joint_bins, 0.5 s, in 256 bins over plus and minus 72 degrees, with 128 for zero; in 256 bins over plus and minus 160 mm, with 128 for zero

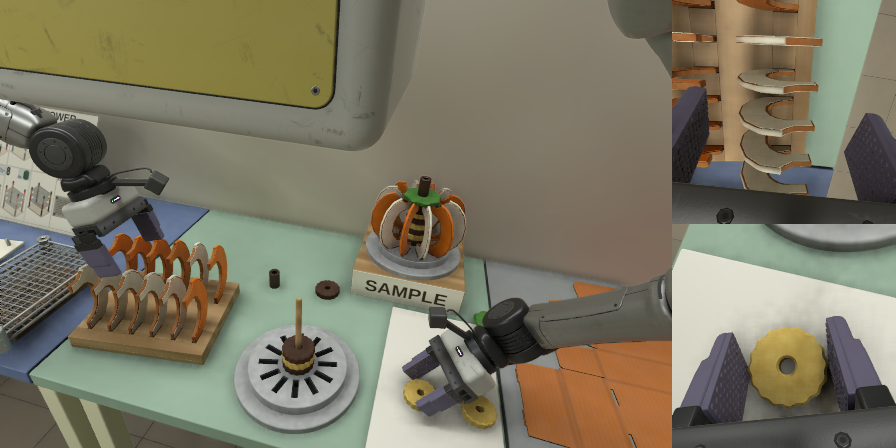R joints 12 48 -75 81 111 -45 58, 189 -229 35, -32 69 -65, 91 42 0, 54. L joints 22 72 -87 131 35 -43 -20, 180 260 195, 0 -34 -94, -100 0 0, 94. Torso joints 671. Base. Camera -245 -170 577, 84 19 -52, 25 -97 6

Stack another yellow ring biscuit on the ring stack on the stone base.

129 132 127 136 125 129 134 123 128 128 128 128 128 128 128 255 128 128 128 128
